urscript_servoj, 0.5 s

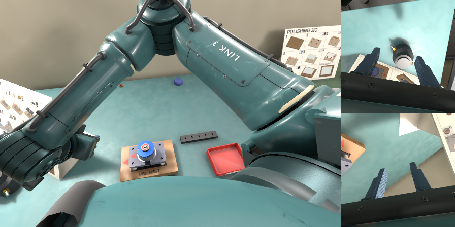R joints 105 -7 -109 105 65 -91 -19, 417 63 177, 65 -15 -75, 59 73 36, 46. L joints 101 70 -106 102 -87 84 -9, 436 382 153, -1 0 -100, 64 77 0, 70. Torso joints 461. Base. Head -30 48. Camera 97 -39 527, 58 -33 -74, -50 -87 0
servoj([1.8366, -0.1157, -1.9039, 1.8408, 1.1390, -1.5817, -0.3362]) # right
rq_move(147) # right
servoj([1.7610, 1.2295, -1.8514, 1.7731, -1.5269, 1.4700, -0.1636]) # left
rq_move(93) # left
set_torso([0.461])
set_base([0.000, 0.000, 0.0000])
set_head([-0.5237, 0.8383])

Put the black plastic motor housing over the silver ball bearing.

servoj([1.8810, 0.0111, -2.1419, 2.0674, 0.4102, -1.2266, -0.4364]) # right
servoj([1.7621, 1.2290, -1.8513, 1.7741, -1.5279, 1.4703, -0.1663]) # left
set_base([0.000, 0.000, 0.0003])
